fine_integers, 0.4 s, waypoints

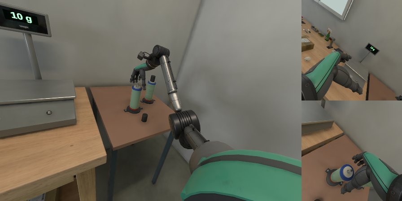R 629 -503 176, 0 0 -100, 100 -4 0, 96, tips 16 -11 124, 21 105 124, 4 98 126, -14 93 124, -28 87 109. L 486 89 374, 53 -77 -36, -83 -55 -5, 96, tips 15 12 123, 21 -106 124, 4 -106 125, -13 -107 122, -28 -104 102. Head -48 17. Camera 187 -70 400, 54 -71 -45, -72 -67 20
62893,-50313,17591,22589,21769,1,9600,1612,-1075,12354,2058,10547,12427,421,9758,12641,-1355,9327,12364,-2827,8656,10882,48588,8888,37362,19553,-10954,13797,9600,1503,1196,12310,2112,-10564,12424,397,-10617,12530,-1257,-10691,12154,-2814,-10436,10223,-8425,2913

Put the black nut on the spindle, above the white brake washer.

62848,-50387,18349,22589,21766,2,8779,1548,-293,12413,2127,9387,12516,412,9478,12484,-1257,9439,12114,-2791,9508,10749,48610,8845,37324,19560,-10946,13803,9600,1503,1195,12310,2112,-10562,12425,397,-10616,12531,-1257,-10692,12153,-2814,-10435,10223,-8420,2912
